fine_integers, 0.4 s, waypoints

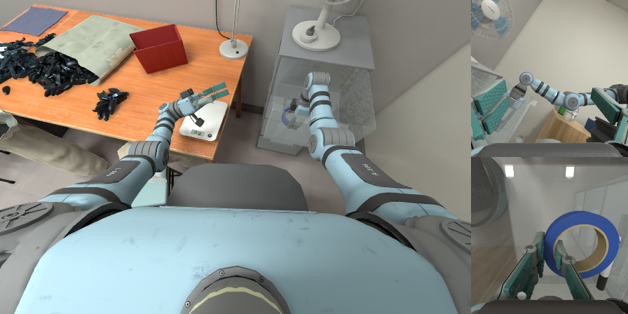R 519 -249 50, 0 0 -100, 98 -20 0, 14. L 471 65 273, 2 -89 45, -84 23 49, 120. Camera 79 2 655, 40 1 -92, 4 -100 0
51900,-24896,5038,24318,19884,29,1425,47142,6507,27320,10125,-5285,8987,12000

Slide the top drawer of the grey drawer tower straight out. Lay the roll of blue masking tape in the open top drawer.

51896,-24887,4353,24311,19890,22,0,47149,6507,27314,10111,-5290,8985,12000
